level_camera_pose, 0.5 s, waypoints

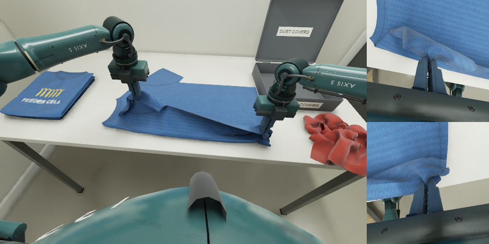R 281 439 353, -1 99 -12, 100 -1 -10, 4. L -169 371 461, 0 100 3, 100 1 -10, 4. Base. Head 6 49. Camera 1322, 0 75 66, 100 0 0
R570610338499599488600499490004 L458593365500600503600501490004 B500500500 E500500

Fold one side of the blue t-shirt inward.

R571614345499599486600499490006 L459603379499600505600501490000
